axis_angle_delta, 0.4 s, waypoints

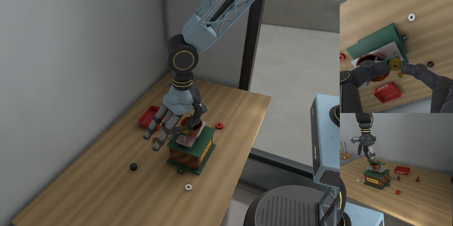R 582 186 191, 0 0 -100, 58 82 0, 21, tips 0 -27 158, 30 124 157, 0 18 160, -30 124 157. Camera 366 763 767, 32 -70 -63, -93 -37 -6

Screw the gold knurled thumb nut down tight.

position: -0.1 0.0 -0.1; rotation: 0.07 0.13 0.99 3.3; gripper: 0.3; thumb: 0.0 0.8 0.0; index: 0.0 0.0 0.1; middle: 0.0 -0.1 0.0; ring: 0.0 0.0 0.1
